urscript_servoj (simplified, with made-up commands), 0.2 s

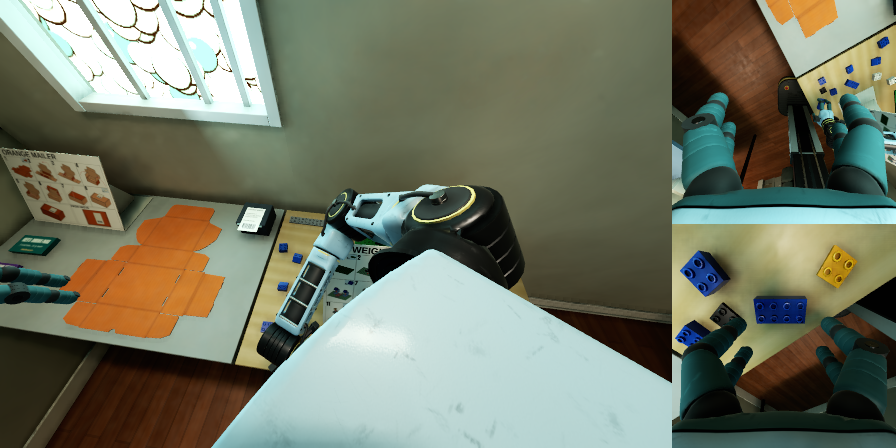R joints 47 24 -111 106 -142 71 107, 229 -42 835, 0 0 -100, -99 14 0, 77, tips 19 -47 131, 19 46 131, -19 46 131, -19 -46 131. L joints 111 42 -93 101 -73 98 -31, 458 154 1266, 0 0 -100, 0 -100 0, 112, tips 19 66 131, 19 -66 131, -19 -66 131, -19 66 131. Torso joints 872. Base. Head -52 54. Camera 99 -57 1562, 36 -46 -81, -79 -62 0
right: servoj([0.8217, 0.4134, -1.9339, 1.8522, -2.4749, 1.2435, 1.8735])
right: rq_move(80)
right: set_thumb([0.019, -0.047, 0.131])
right: set_index([0.019, 0.046, 0.131])
right: set_middle([-0.019, 0.046, 0.131])
right: set_ring([-0.019, -0.046, 0.131])
left: servoj([1.9352, 0.7301, -1.6245, 1.7546, -1.2682, 1.7067, -0.5324])
left: rq_move(0)
left: set_thumb([0.019, 0.066, 0.131])
left: set_index([0.019, -0.066, 0.131])
left: set_middle([-0.019, -0.066, 0.131])
left: set_ring([-0.019, 0.066, 0.131])
set_torso([0.872])
set_base([0.000, 0.000, 0.0000])
set_head([-0.9064, 0.9415])

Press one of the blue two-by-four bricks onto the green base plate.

right: servoj([0.8207, 0.4151, -1.9352, 1.8541, -2.4771, 1.2431, 1.8749])
right: set_index([0.019, 0.046, 0.132])
set_base([0.000, 0.000, 0.0001])
set_head([-0.9040, 0.9408])
